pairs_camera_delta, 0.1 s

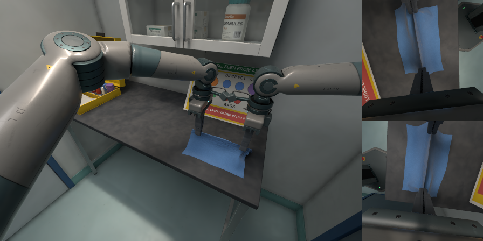R 238 100 553, 0 80 59, 48 -52 71, 2. L 75 48 624, 0 81 59, -48 52 -71, 2. Base. Head -2 36. Camera 478, 0 -81 -59

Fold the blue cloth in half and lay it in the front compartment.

R: position x=-3 y=-32 z=-26 rotation rx=-0.2 ry=+0.2 rz=-0.2 grip=-2 | L: position x=-3 y=-32 z=-24 rotation rx=-0.1 ry=+0.0 rz=+0.1 grip=-2 | base forward=+0 left=+0 turn_left=+0.0
